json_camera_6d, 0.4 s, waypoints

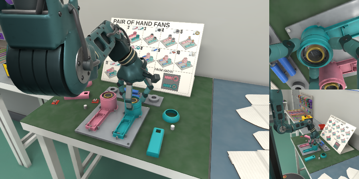R -5 39 638, 2 85 53, -95 18 -24, 52, tips 0 -33 151, 30 17 151, -31 18 151. Base. Camera 422, 0 -86 -51
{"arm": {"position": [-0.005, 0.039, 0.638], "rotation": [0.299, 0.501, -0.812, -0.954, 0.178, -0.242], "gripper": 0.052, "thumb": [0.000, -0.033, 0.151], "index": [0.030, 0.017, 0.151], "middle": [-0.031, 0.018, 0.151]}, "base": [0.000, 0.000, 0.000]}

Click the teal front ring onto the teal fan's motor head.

{"arm": {"position": [-0.005, 0.054, 0.645], "rotation": [0.298, 0.495, -0.816, -0.954, 0.172, -0.244], "gripper": 0.037, "thumb": [0.000, 0.003, 0.133], "index": [-0.013, -0.007, 0.123], "middle": [0.012, -0.007, 0.123]}, "base": [0.000, 0.000, 0.000]}
